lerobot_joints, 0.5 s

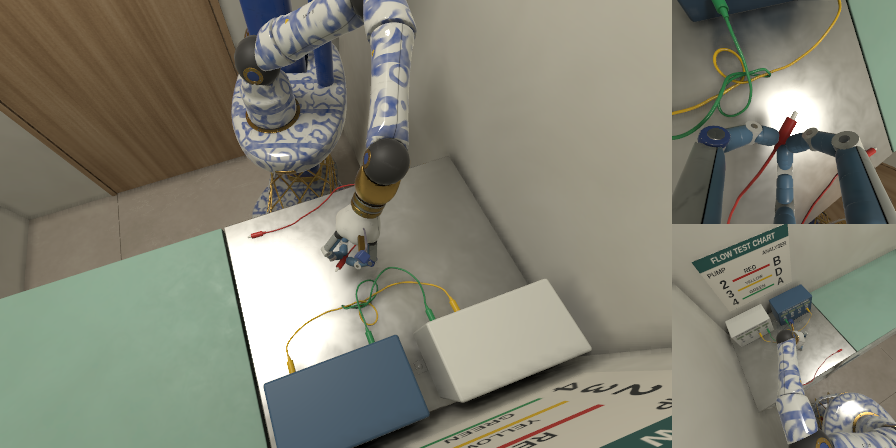R joints -83 54 -74 98 34 51 128, 532 203 69, 35 -30 -89, -55 -83 7, 7, tips 0 -15 133, 4 9 132, -7 5 131. Torso joints 504. Base. Camera 761 218 731, -43 -4 -90, 0 100 -4
{"j1.pos": -82.9, "j2.pos": 54.2, "j3.pos": -73.7, "j4.pos": 98.4, "j5.pos": 34.2, "j6.pos": 51.2, "j7.pos": 128.1, "grip.pos": 5, "thumb_x.pos": 0.0, "thumb_y.pos": -14.8, "thumb_z.pos": 132.9, "index_x.pos": 4.2, "index_y.pos": 8.8, "index_z.pos": 131.6, "middle_x.pos": -7.4, "middle_y.pos": 5.5, "middle_z.pos": 131.2, "t1.pos": 503.5, "forward.pos": 0.0, "left.pos": 0.0, "turn_left.pos": 0.0}

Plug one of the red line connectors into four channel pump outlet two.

{"j1.pos": -87.1, "j2.pos": 49.1, "j3.pos": -64.5, "j4.pos": 98.6, "j5.pos": 38.0, "j6.pos": 33.8, "j7.pos": 109.7, "grip.pos": 0, "thumb_x.pos": 0.0, "thumb_y.pos": -0.8, "thumb_z.pos": 123.9, "index_x.pos": -6.8, "index_y.pos": -4.2, "index_z.pos": 119.7, "middle_x.pos": 5.7, "middle_y.pos": -3.6, "middle_z.pos": 120.4, "t1.pos": 503.8, "forward.pos": 0.0, "left.pos": 0.0, "turn_left.pos": 0.0}
